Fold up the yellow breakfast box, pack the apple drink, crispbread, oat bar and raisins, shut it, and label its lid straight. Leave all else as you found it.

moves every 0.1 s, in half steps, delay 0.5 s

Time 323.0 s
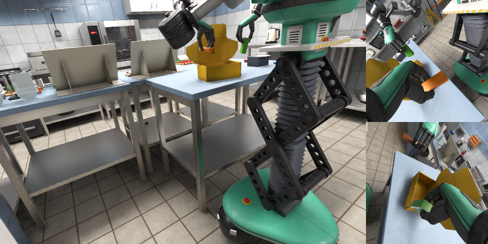C524 R593517552499600508400499497022t515526624i521563626m504563625r488561621l472560610e692503535 L532519508500600500408500461028t516478624i521435625m504435625r487435621l472410609e502497424

B503462506
B503467505
B502473504
B501479503
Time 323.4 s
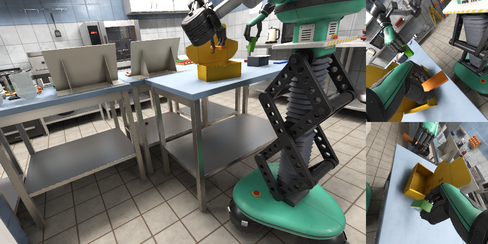C524 R607517564499600508400499495022t515526624i521563626m504563625r488561621l472560610e706503550 L547519518500600500409500458028t516478624i521435625m504435625r487435621l472410609e519497434

B501484503
B501489502
hold
hold
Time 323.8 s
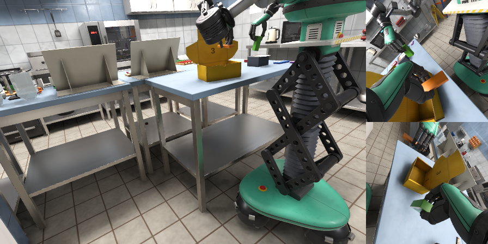C524 R616517573499600508400499494022t515526624i521563626m504563625r488561621l472560610e715503559 L557519526500600500410500457028t516478624i521435625m504435625r487435621l472410609e530497441

hold
hold
hold
Lt500489498m500502499r501502499
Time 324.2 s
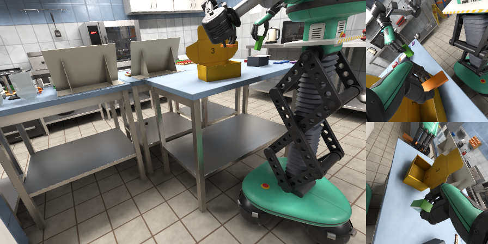C524 R619517575499600508400499493022t515526624i521563626m504563625r488561621l472560610e719503563 L560519529500600500410500457028t516478624i521435625m504435625r487435621l472410609e534497443

hold
L500500500
hold
hold
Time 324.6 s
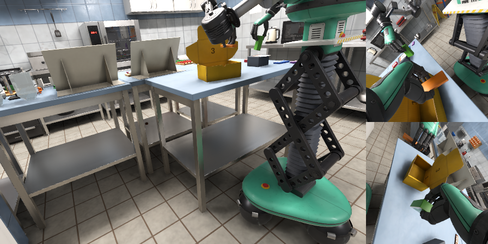C524 R619516575499600508400500493022t515526624i521563626m504563625r488561621l472560610e718503563 L560519528501600500410501457028t516478624i521435625m504435625r487435621l472410609e534497443

R500502500 L500502500
R500516500e508500510 L500516500e502524502
R500534500e515506516 L500534500e503546505
R500546500e515518518 L500548500e503560507
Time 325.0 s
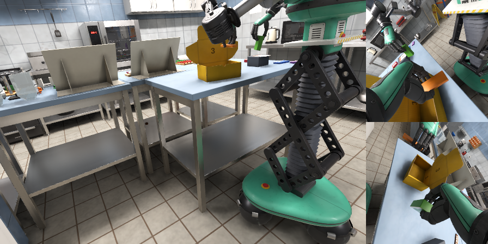C524 R619517575499600508400499493022t515526624i521563626m504563625r488561621l472560610e718503563 L560519528501600500410500457028t515478624i521435625m504435625r488435621l472410609e534497443

R500538502e511520517 L500538500e499554506
R500524500e509508514 L500524500e499538504
Re508496510 Le500518502
Rt500511498i499493498r500498499
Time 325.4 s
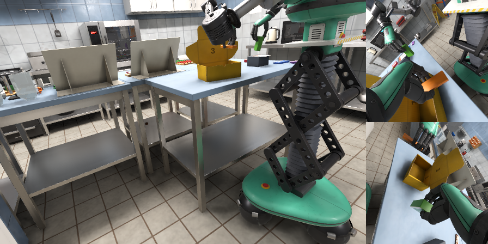C524 R619520575499600508400500493022t515526624i521563626m504563625r488561621l472560610e720503564 L560523528501600500410501457028t515478624i521435625m504435625r488435621l472410609e534502443

hold
hold
hold
L498510545500506500500
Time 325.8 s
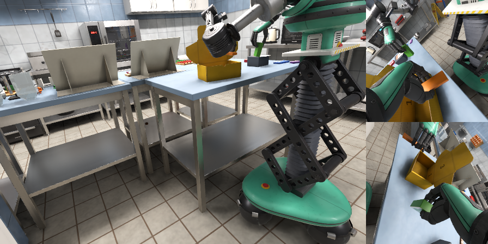C524 R619526575499600508400499493022t515526624i521563626m504563625r488561621l472560610e722506567 L560528529501600500410501457028t515478624i521435625m504435625r488435621l472410609e534510444

L499518590500512500500
L500522619500516500500
L500524621500516502500
L499532615502514502500
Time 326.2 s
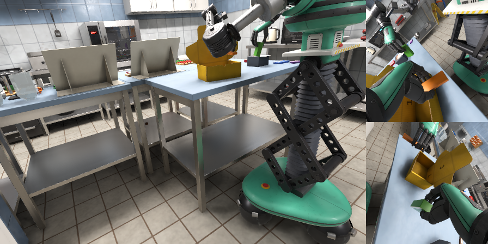C524 R619526575499600508400499493022t515526625i520563626m504563625r487561621l472560610e722505567 L560528528501600500410500457028t515478624i521435625m504435625r488435621l472410609e534509444

L500544604502514502500
L500570574502510500500
L501596543
L500614518
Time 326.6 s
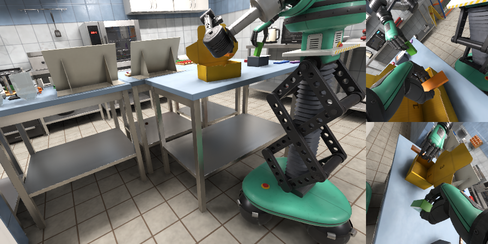C524 R619526575499600508400500493022t515526625i520563626m504563625r487561621l472560610e722505567 L560533548501600499406500465028t515478624i521435625m504435625r488435621l472410609e537511466

L501612506
L500586500i500507498r499501500
L500556500
L500524500
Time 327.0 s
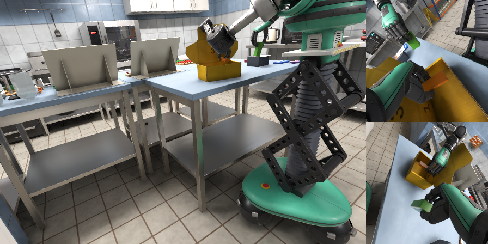C524 R619526575499600508400499493022t515526625i520563626m504563625r487561621l472560610e722505567 L560546564500600499404500472028t515478624i521435625m504435625r488435621l472410609e544511480

hold
hold
hold
Rr500499500 Lt500494499i500503499m500501500
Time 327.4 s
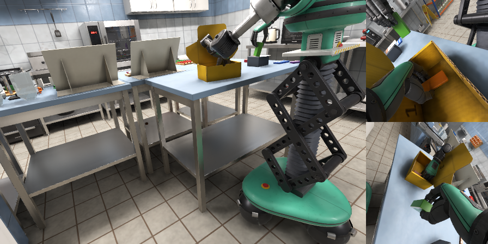C524 R619526575499600508400499493022t515526625i520563626m504563625r487561621l472560610e722505567 L559564564500600499404500472028t515478624i521435625m504435625r487435621l472410609e547515480

Lt501500500i500501500m500501500r500501500
Lt500501500i500499500m500499500r500499500l500499500
Lt500501500i500498500m500498500r500498500l500498499
Lt500502500i500498500m500497500r500497500l500497499
Lt500503500i500497500m500497500r500496500
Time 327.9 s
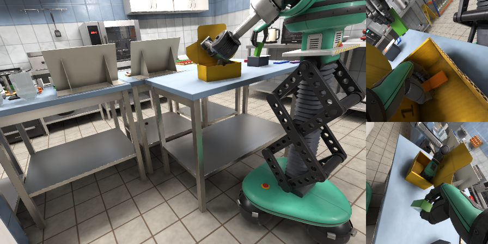C524 R619526575499600508400499493022t515526625i520563626m504563625r487561621l472560610e722505567 L560565564500600500404500472028t515478624i521435625m504435625r487435621l472410609e548516480

Lt499508500i500489500m500490500r500491500l500495498
Lt499512500i500484500m500485500r500484500l500492496
L500500500t500516500i500482500m500483501r500482501l501492496
Lt500512500i500486500m500486500r500485500l500493497
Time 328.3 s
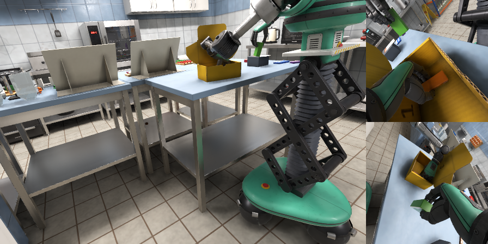C524 R619526575499600508400499493022t515526625i520563626m504563625r487561621l472560610e722505567 L560565564500600500404500472032t516480624i521433625m504433625r487434621l472410609e548516480

Lt500506500m500490500r500491500l499494497
Lt500501500m500495500l499493497
hold
L500498500l500498499
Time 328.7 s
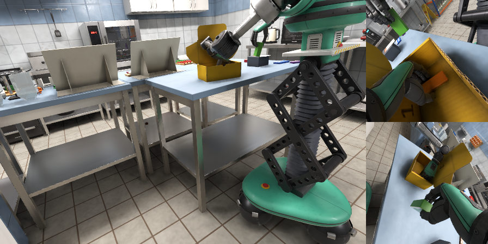C524 R619526575499600508400499493022t515526625i520563626m504563625r487561621l472560610e722505567 L559565564500600500404500472055t515490625i522419626m504420625r487420622l473405607e548516480

Ll500501501
L500496500l500503502
Rt499511497m501496498 L500472498l500503502
L501428496l500503502
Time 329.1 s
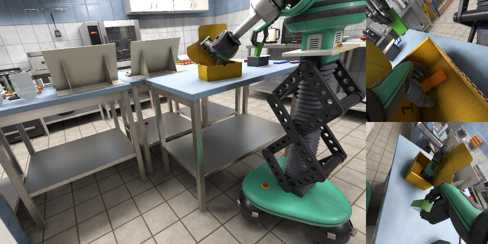C524 R619526575499600508400499493022t515526625i520563626m504563625r487561621l472560610e722505567 L559565564500600500404500472075t515498625i522409626m504408626r487409622l472398603e548516480

L501394494l500503502
L502382492l500503502
L501390486495494493500l500503501
L499404475487482483500l500503501
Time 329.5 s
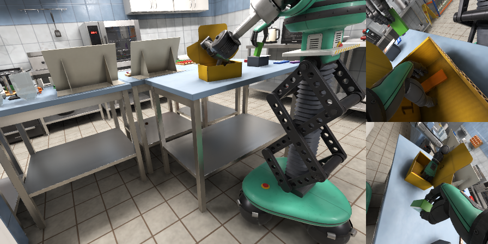C524 R619526575499600508400499493022t515526625i520563626m504563625r487561621l472560610e722505567 L559565564500600500404500472075t515498625i522409626m504408626r487408622l472398604e547515480

L499424467480470471500l500502501
L497440467475464464500
R490494492 L498456471476460462500l500499500e490506471
R473488482500498502500 L499466477476460462500
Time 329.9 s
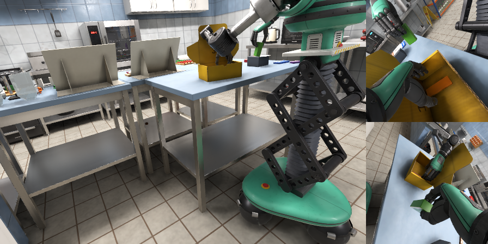C524 R619526575499600508400499493022t514526624i520563626m505563624r487561621l472560610e722505567 L560544563500600500404500471075t515498625i522409626m504408626r487408622l472403606e543510480

R459482473499498504500 L496472483475460464500
R455482470501498504500 L497476487476460462500
R455482470501498504500 L496478489476460462500
R456482468499496504500 L496480489476462462500
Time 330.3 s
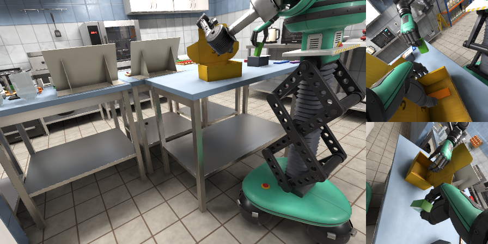C524 R619526575499600508400499493022t514526624i520563626m505563624r487561621l472560610e722505567 L561529557521597489414514451075t515498625i522409626m504408626r487408622l472406608e541511476

R454480467499496506500 L498482491475462464500
R454480469 L498484491475460464500
R455482470499498504500 L500486492476460462500
R455482470499498504500 L500486492476460462500
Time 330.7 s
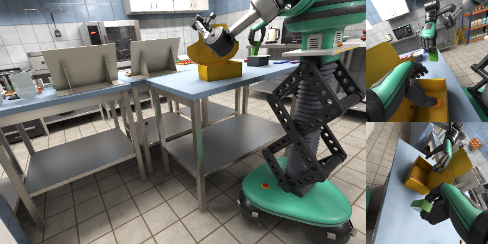C524 R611523570497600509400497492022t514526624i520563626m505563624r487561621l472560610e712509570 L561523554549586484436523427075t515498625i522409626m504408626r487408622l472407608e541514469

R455482470499498506500t500511498m500497499 L506486493476460462500
R454480469501498506500 L510488494476460462500
R455480470501496506500 L523498497476460462500
R455480470 L541508499475460464500e522522435
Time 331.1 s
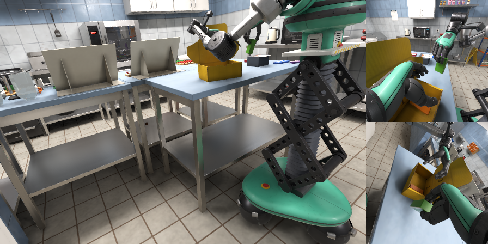C524 R602519564494599508401495490022t514526624i520563626m505563624r487561621l472560610e701512572 L561519553573568488465522409075t515498625i522409626m504408626r487408622l472407608e542518461

R464484476499498504500 L545512502480470471500e520516447
R481492486 L527506500489484483500
hold
hold
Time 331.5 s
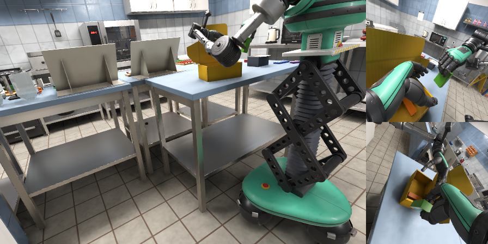C524 R592516558490599508401491488022t514526625i520563626m505563625r487561621l472560610e690513573 L563516552589545502496511401075t515498625i522409626m504408626r487408622l472407608e545523450

hold
hold
hold
L525510508t500496500i499504500m500505500r500504500l500504501
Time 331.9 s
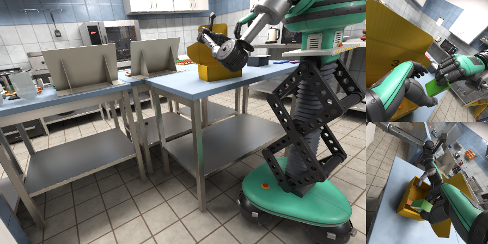C524 R586513554489599507401490487022t514526625i520563626m505563625r487561622l472560610e684513573 L570517552594531514515499401075t515498625i522409626m504408626r487408622l472407608e547525443

L546522516
L554524516t500496500i500504500
L543516509t500497500i500501500m500501500
L532510503t500499500i500501500
Rt501511497i501493498r501498499 L522506501t500498500m500501500
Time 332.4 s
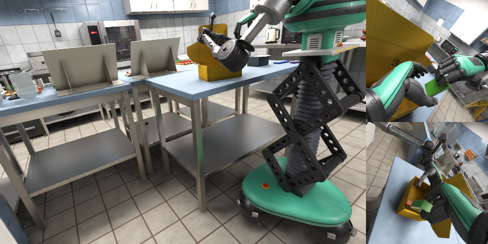C524 R586513554488599507401489487022t514526625i520563626m505563625r487561622l472560610e684513573 L570517552594531514515499401074t515498625i522409626m504408626r487408622l473407608e548525443

Lt500501500
Lt500501500
Lt500501500
L500500500
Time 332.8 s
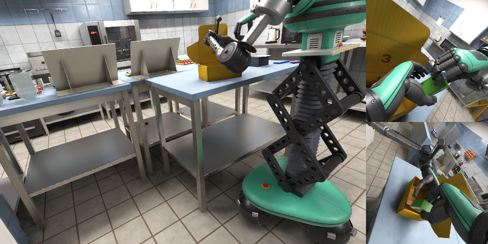C524 R586513554488599507401489487022t514526625i520563626m505563625r487561622l472560610e684513573 L580521555594531514515499401065t515493625i521413626m504413626r487412622l472411609e551528444

Lm500499500
Lt500496500i500504500m500505500r500505500l500507500
hold
Lt500496500i500504500m500505500r500505500l500506500
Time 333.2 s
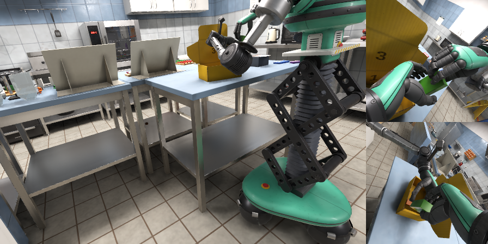C524 R586513554488599507401489487022t515526624i522563626m505563625r488561621l472560610e684513573 L582522555594531514515499401065t515493625i521413626m504414626r487412622l472411609e551528444

Lt500496500i500504500m500506500r500505500l500506500
Lt500496500i500505500m500506500r500505500l500506500
Lt500496500i500505500m500506500r500505500l500506500
Lt500496500i500505500m500506500r500505500l500506500
Lt500496500i500506500m500501500r500505500l500506500
Lt499500500i500506500r500506500l500505500
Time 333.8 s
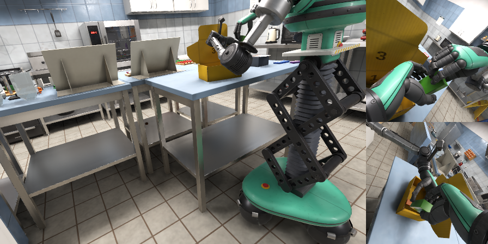C524 R586513554488599507401489487022t515526624i522563626m505563625r488561621l472560610e684513573 L582522555594531514515499401056t515489625i521418626m504419626r487418622l472419609e551528444

Lt500499500i500501500m500502499r500506500l500501500
Lt500493499i500502499m500504499r500501500
Lt500488498i500504499m500504499r501502499
Lt500486498i500506499m500504499
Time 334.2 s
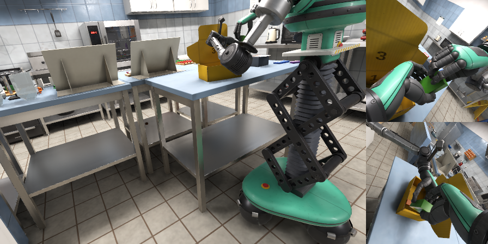C524 R586513554488599507401489487022t515526624i522563626m505563625r488561621l472560610e684513573 L582522555594531514515499401046t515485625i521424626m504425626r487424622l472427609e551528444

Lt500488498
Lt500487498i500507499m501505499r500502500l500501500
hold
hold
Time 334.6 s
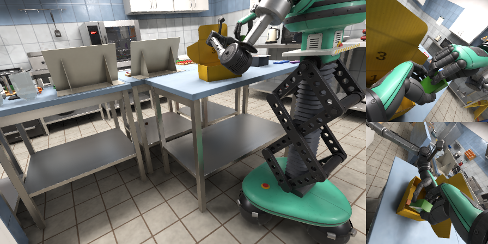C524 R586513554488599507401489487022t515526624i522563626m505563625r488561621l472560610e684513573 L582522555594531514515499401045t516485625i521425625m504426625r487427622l472429609e551528444

Rt501505499i499496499m500499500r500499500
Rt499500500i500499500m500499500r500500501
Rt500499500i500501500m500501500r500501500l500501500
Rt500499500i500502500m500502500r500502500l500502500
Rt500498500i500502500m500503500r500503499l500503500
Rt500498500i500503500m500503500r500503500l500504500
Rt500493500i500510500m500508500r500510500l500509500
Rt500489500i500515499m500513500r500511501l500519500
Rt500485500i500517499m500516500r500516500l499522500
